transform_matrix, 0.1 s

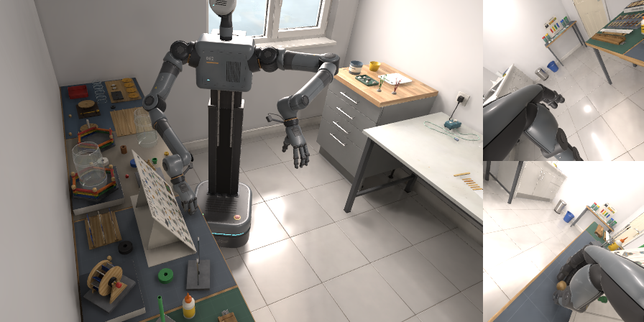R 653 -87 18, 5 4 -100, 76 65 6, 18, tips 17 29 124, 25 62 125, 6 64 125, -13 40 67. L 543 341 271, 0 1 -100, -87 -50 0, 96, tips 17 13 122, 29 -106 123, 6 -107 125, -18 -107 121. Base. Camera 1744 149 1143, -80 -1 -61, -6 100 6
right matrix: -0.647 0.761 0.049 0.653 0.762 0.646 0.038 -0.087 -0.003 0.062 -0.998 0.018; gripper: 0.018; thumb: 0.017 0.029 0.124; index: 0.025 0.062 0.125; middle: 0.006 0.064 0.125; ring: -0.013 0.040 0.067
left matrix: 0.497 -0.868 -0.005 0.543 -0.868 -0.497 0.008 0.341 -0.009 0.000 -1.000 0.271; gripper: 0.096; thumb: 0.017 0.013 0.122; index: 0.029 -0.106 0.123; middle: 0.006 -0.107 0.125; ring: -0.018 -0.107 0.121
base: 0.000 0.000 0.000

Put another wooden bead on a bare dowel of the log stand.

right matrix: -0.647 0.761 0.049 0.653 0.762 0.646 0.039 -0.086 -0.002 0.062 -0.998 0.018; gripper: 0.011; thumb: 0.017 0.033 0.124; index: 0.025 0.060 0.125; middle: 0.006 0.060 0.125; ring: -0.013 0.040 0.066
